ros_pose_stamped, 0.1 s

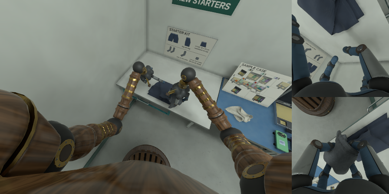R 572 -152 999, 0 0 -100, 98 -18 0, 40, tips 0 -30 178, 30 1 178, 0 30 178, -29 0 179. L 776 97 1002, 53 -20 -83, -78 29 -56, 30, tips 0 24 179, 146 0 157, 0 -25 179, -146 0 158. Base. Head 10 58. Camera 105 11 1735, 52 9 -85, 18 -98 0
right_pose: {position: {x: 0.5723, y: -0.1518, z: 0.9988}, orientation: {x: -0.768, y: -0.640, z: 0.000, w: 0.002}}
right_gripper: {position: 0.0403}
right_thumb: {thumb_x: 0.0000, thumb_y: -0.0298, thumb_z: 0.1783}
right_index: {index_x: 0.0299, index_y: 0.0005, index_z: 0.1782}
right_middle: {middle_x: 0.0001, middle_y: 0.0301, middle_z: 0.1785}
right_ring: {ring_x: -0.0292, ring_y: 0.0001, ring_z: 0.1785}
left_pose: {position: {x: 0.7762, y: 0.0971, z: 1.0016}, orientation: {x: -0.546, y: 0.784, z: -0.242, w: 0.168}}
left_gripper: {position: 0.0297}
left_thumb: {thumb_x: 0.0000, thumb_y: 0.0244, thumb_z: 0.1791}
left_index: {index_x: 0.1462, index_y: 0.0000, index_z: 0.1574}
left_middle: {middle_x: -0.0004, middle_y: -0.0249, middle_z: 0.1786}
left_ring: {ring_x: -0.1457, ring_y: 0.0000, ring_z: 0.1576}
base: {forward: 0.0000, left: 0.0000, turn_left: 0.000}
head: {pan: 0.176, tilt: 1.014}

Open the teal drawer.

right_pose: {position: {x: 0.5723, y: -0.1520, z: 0.9988}, orientation: {x: -0.768, y: -0.640, z: 0.000, w: 0.002}}
right_gripper: {position: 0.0402}
right_thumb: {thumb_x: 0.0000, thumb_y: -0.0295, thumb_z: 0.1781}
right_index: {index_x: 0.0298, index_y: 0.0003, index_z: 0.1782}
right_middle: {middle_x: 0.0002, middle_y: 0.0302, middle_z: 0.1785}
left_pose: {position: {x: 0.7584, y: 0.1022, z: 0.9837}, orientation: {x: -0.540, y: 0.776, z: -0.269, w: 0.187}}
left_gripper: {position: 0.0300}
left_thumb: {thumb_x: 0.0000, thumb_y: 0.0245, thumb_z: 0.1791}
left_index: {index_x: 0.1458, index_y: 0.0000, index_z: 0.1574}
left_middle: {middle_x: -0.0004, middle_y: -0.0252, middle_z: 0.1787}
left_ring: {ring_x: -0.1460, ring_y: 0.0000, ring_z: 0.1573}
base: {forward: 0.0001, left: 0.0000, turn_left: 0.000}
head: {pan: 0.173, tilt: 1.014}
